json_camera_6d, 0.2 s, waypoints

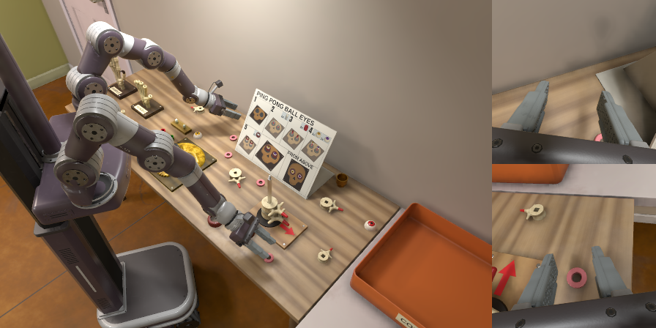R 68 266 1164, 75 65 17, -43 65 -62, 46. L -46 -235 1632, 82 25 51, 22 68 -69, 63. Base. Camera 1093, -5 -70 -71
{"right": {"position": [0.068, 0.266, 1.164], "rotation": [0.512, -0.393, -0.764, -0.427, 0.655, -0.623], "gripper": 0.046}, "left": {"position": [-0.046, -0.235, 1.632], "rotation": [0.521, -0.686, -0.508, 0.223, 0.684, -0.695], "gripper": 0.063}, "base": [0.000, 0.000, 0.000]}

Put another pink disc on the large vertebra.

{"right": {"position": [0.075, 0.287, 1.192], "rotation": [0.512, -0.393, -0.764, -0.427, 0.655, -0.623], "gripper": 0.046}, "left": {"position": [-0.045, -0.235, 1.632], "rotation": [0.524, -0.679, -0.515, 0.212, 0.689, -0.693], "gripper": 0.063}, "base": [0.000, 0.000, 0.000]}
